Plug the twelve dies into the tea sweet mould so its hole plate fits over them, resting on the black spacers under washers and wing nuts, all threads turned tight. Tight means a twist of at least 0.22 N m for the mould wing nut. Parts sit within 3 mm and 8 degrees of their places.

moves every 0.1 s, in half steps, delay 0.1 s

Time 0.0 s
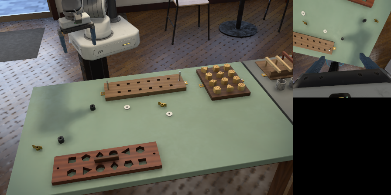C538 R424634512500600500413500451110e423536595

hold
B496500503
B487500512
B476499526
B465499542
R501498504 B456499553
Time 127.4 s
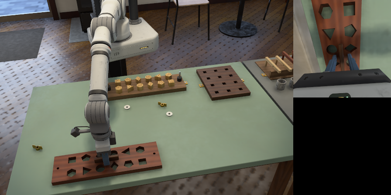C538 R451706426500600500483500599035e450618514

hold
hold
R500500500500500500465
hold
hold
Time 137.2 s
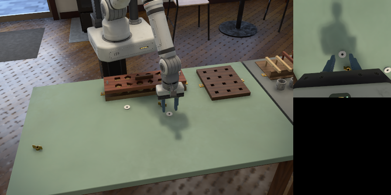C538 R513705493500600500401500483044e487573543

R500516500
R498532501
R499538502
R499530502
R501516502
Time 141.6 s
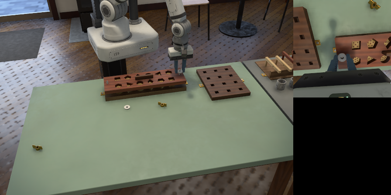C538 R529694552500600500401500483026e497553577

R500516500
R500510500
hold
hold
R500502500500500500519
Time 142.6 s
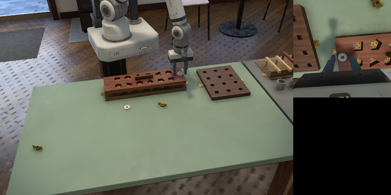C538 R529697552500600500401500483044e499555575

R498498499
R498480499
R495460497
R474454483
R447464464
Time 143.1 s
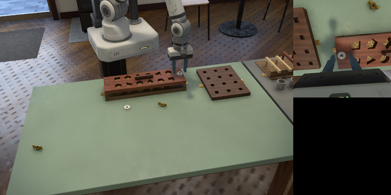C538 R529692551500600500401500483044e496552577

R425480445
R415492438
R410500437
R408502438
R410500437
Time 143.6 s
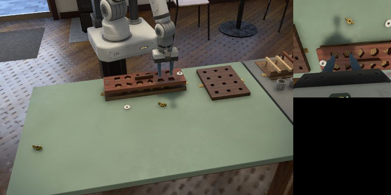C538 R509689537501600501401501483044e483548572

R410500435
R410500435
R408500436
R408500438
R410502437
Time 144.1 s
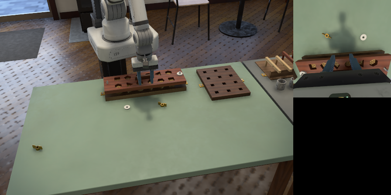C538 R485689521501600501401501483044e470549563

R415514438
R423532444
R439556458
R460570472
R481566487
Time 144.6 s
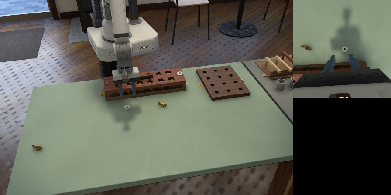C538 R466697508501600501401501483044e459555551

R494548495
R500526500
hold
R500500500
hold
R500502500
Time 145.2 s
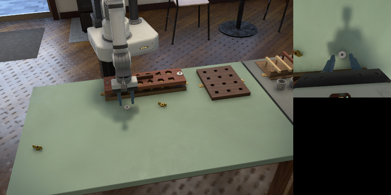C538 R465705507500600500401500483044e459562543

R498516501
R499530502
R499536502
R500530500
R500518500
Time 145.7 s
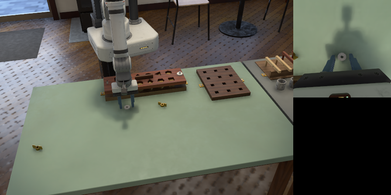C538 R465711507500600501401500483044e460565540

hold
hold
R500502500500500500473
hold
hold
hold
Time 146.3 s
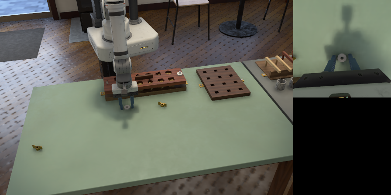C538 R465712507500600500401500483035e460567539

hold
hold
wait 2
R500490500
R500472500
R500448500
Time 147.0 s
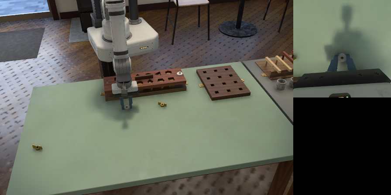C538 R465711507500600500401500483025e460567539

R500428500
R497412505
R491400511
R474416531
R449454559
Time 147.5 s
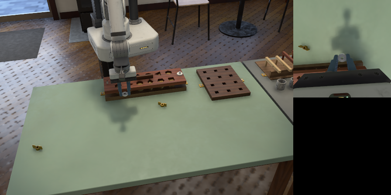C538 R464690508500600500401500483025e457553553

R430488581
R423500586
R425500585
R428500582
R447510566
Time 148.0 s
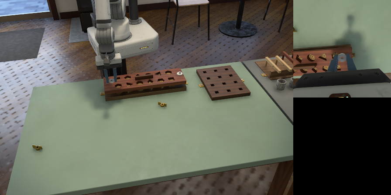C538 R446687529501600500401501483025e448545565

R470526540
R488530516
R497518505
hold
hold
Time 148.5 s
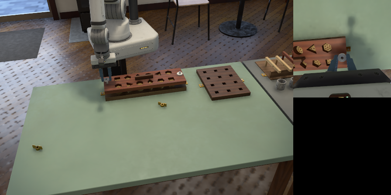C538 R440692536500600500401500483025e443545565

hold
R501508502
R502516506
R502520506
R501518502
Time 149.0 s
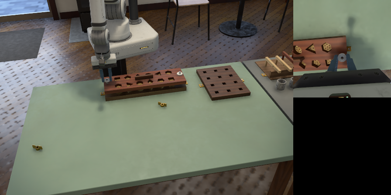C538 R441694537500600500401500483025e443546563

R501518502
R500516500
R500510500
hold
hold
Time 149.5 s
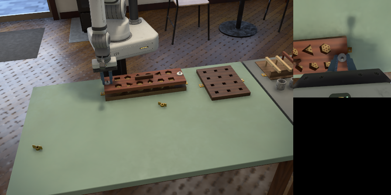C538 R441697537500600500401500483025e443549559

R500500500500500500531
hold
hold
hold
hold
hold
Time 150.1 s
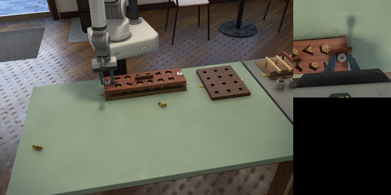C538 R441697537500600500401500483043e443549559

hold
hold
R500496500
R500478500
R496458495
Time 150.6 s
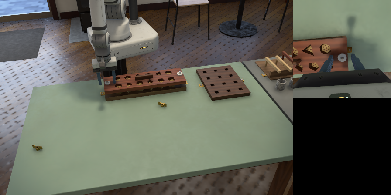C538 R441697537500600500401500483056e443549559

R479454471500504500500
R457466440500508500500
R441484415500510500500
R436496406500508500500
R436502404500508500500
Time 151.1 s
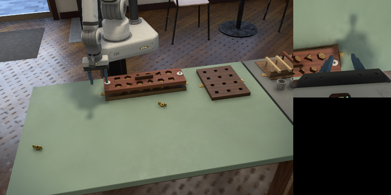C538 R432689524500600500401500488056e440546564

R435502402500508500500
R434500405498510501500
R434500405499510502500
R434500405499508502500
R436502404500508500500
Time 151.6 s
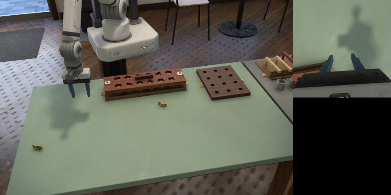C538 R415689500500600500400500496056e431554553

R436500404500510500500
R434500405498510501500
R436500404498508501500
R436502404498508501500
R436502404500510500500
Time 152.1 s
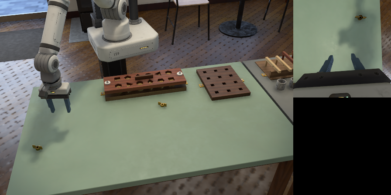C538 R399689475500600500400500504056e423568542

R434502405500510500500
R435506407498510501500
R438516412498510501500
R453542426499510502500
R466564448499508502500
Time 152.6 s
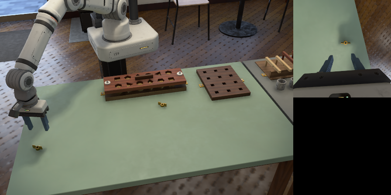C538 R382691452501600501401501513056e414590530

R481566472498506501500
R493550490498504501500
R499528498
hold
hold
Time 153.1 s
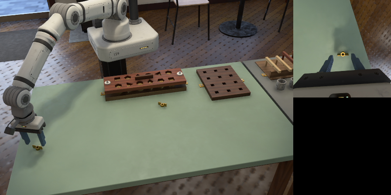C538 R379703446500600500401500517056e411607524

hold
R499512502500504500500
R495524506500508500500
R495530506
R498524501
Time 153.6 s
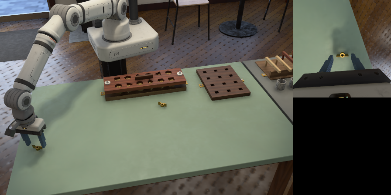C538 R378707447500600500402500520056e411608524

R500522500
R500520500500502500500
R501512502
R500504500
hold
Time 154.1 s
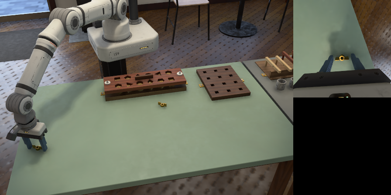C538 R378711447500600500402500521056e410611523

hold
R500500500500500500475
hold
hold
hold
hold
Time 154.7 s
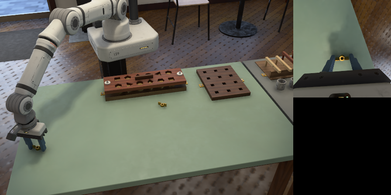C538 R378711447500600500402500521042e410611523

hold
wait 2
R501494502
R501476502500498500500
R502452501500496500500
R510424505500490500500
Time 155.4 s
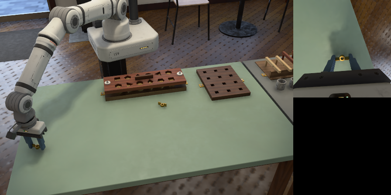C538 R378708447500600500402500520041e411610524

R524408516500484500500
R545408532500480500500
R566424547500480500500
R584452558502480499500
R592476564502480499500
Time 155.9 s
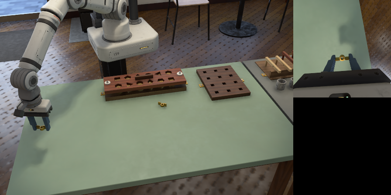C538 R389688454499600499400499506041e416588530

R598492569502482499500
R598496569500484500500
R598498569499484498500
R598498569501484498500
R598498569502484499500
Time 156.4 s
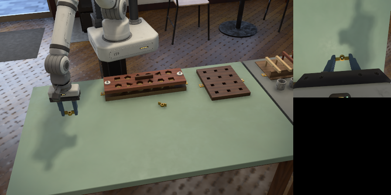C538 R414687472500600499400500490041e429568539

R597498567502484499500
R597500567502484499500
R595500568502484499500
R598498569500484500500
R598498569499484498500
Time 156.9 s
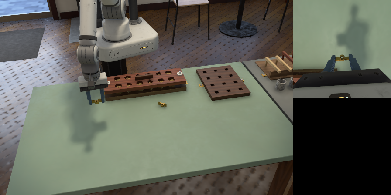C538 R439687489499600500403499476041e442558547

R598498569499484498500
R595500568502484499500
R597500567502484499500
R598500569502484499500
R598498569499484498500
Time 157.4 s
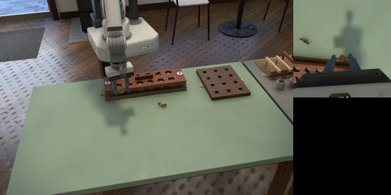C538 R464687507499600500407499462041e455551556

R598498569499484498500
R597498567499484498500
R597500567502484499500
R597500567502484499500
R598500569502484499500
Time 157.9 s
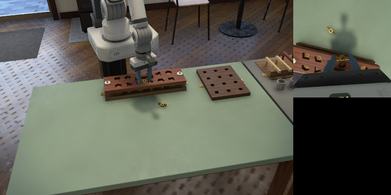C538 R489687524499600500414499450041e469547565

R600500568501484498500
R600500568501484498500
R599500566499484498500
R597500567500484500500
R595500566502484499500
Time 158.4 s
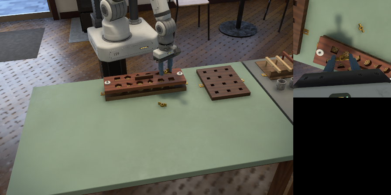C538 R514687542500600499422499438041e482547574

R589504561502484499500
R563518542501488498500
R534530521501492498500
R512524505
R504508499500498500500
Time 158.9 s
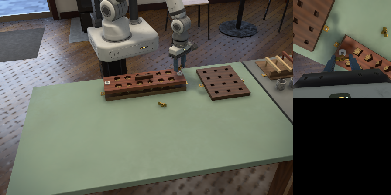C538 R529691553500600500429500430041e494550579

R500500500
hold
hold
R499506496
R498512494
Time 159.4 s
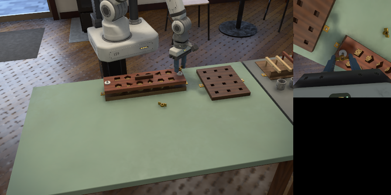C538 R529691553500600500429500429041e495551579

R498516494
R499514498
hold
hold
R498502501
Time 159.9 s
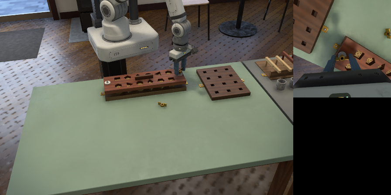C538 R529694552500600500429500429041e497553577

hold
R498502501500506500500
R498502501500538500500
R498504501500574500500
R498504501500596500500
R498504501500600500500
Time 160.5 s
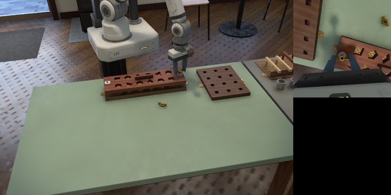C538 R529694552500600500410500457041e497553577

R498504501500600500500
R498504501500600500500
R498504501500600500500
R498504501500600500500
R498504501500600500500
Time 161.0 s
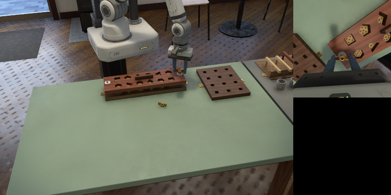C538 R529694552500600500409500541041e497553577

R498504501500600500500
R500504500500600500500
R500504500500594500500
R500500500500560500500
R500496500500524500500
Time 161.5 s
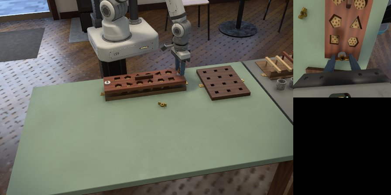C538 R529694552500600500470500595041e497553577

R500494500
hold
hold
R500494500500502500515
hold
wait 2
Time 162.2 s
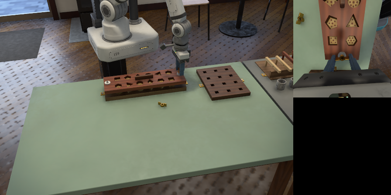C538 R529694552500600500475500597042e497553577

hold
hold
R498502501
hold
R500504500500476500500
R500502500500436500500
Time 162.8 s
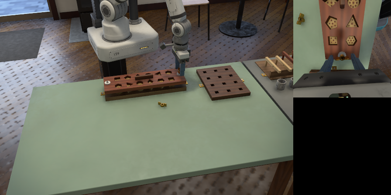C538 R529694552500600500475500597056e496552577

R501500502500404500500
R500498500500394500500
R498500501500392500500
R498500501500392500500
R500500500500414500500
